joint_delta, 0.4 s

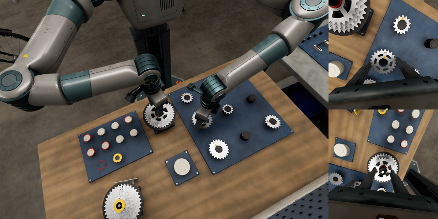R joints 86 38 -94 126 -97 87 163, 479 -141 158, 1 0 -100, -97 -26 -1, 53. L joints 90 19 -112 101 -95 68 -57, 563 49 67, 0 0 -100, -65 76 0, 95. Torso joints 812. Base. Camera 797 -178 799, -42 9 -90, 33 94 -6

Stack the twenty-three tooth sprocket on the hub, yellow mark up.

R513631497503514492372500 L569458538549552526516490 T499 B500500500
